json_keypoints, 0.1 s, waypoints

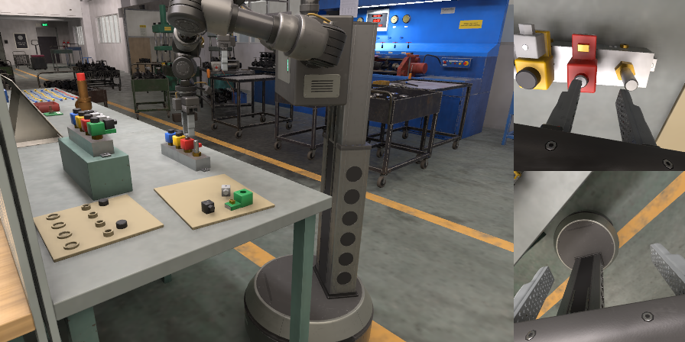R 334 -195 1163, 0 0 -100, 0 -100 0, 110. L 471 77 969, 0 0 -100, -39 92 0, 40. Base. Camera 394 1306 1253, -12 -94 -33, -99 13 0
{"right": {"points": [333.9, -195.5, 1282.7, 334.1, -130.0, 1163.0, 334.1, -260.0, 1162.5]}, "left": {"points": [471.1, 76.7, 1088.7, 459.6, 104.6, 968.8, 483.2, 49.3, 968.7]}, "base": [0.0, 0.0, 0.000]}

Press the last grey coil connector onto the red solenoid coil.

{"right": {"points": [334.8, -194.0, 1283.5, 335.0, -128.7, 1163.6, 335.0, -258.7, 1163.3]}, "left": {"points": [449.9, 150.1, 1088.7, 450.7, 180.3, 968.7, 450.2, 120.1, 968.7]}, "base": [1.0, 0.0, 0.000]}
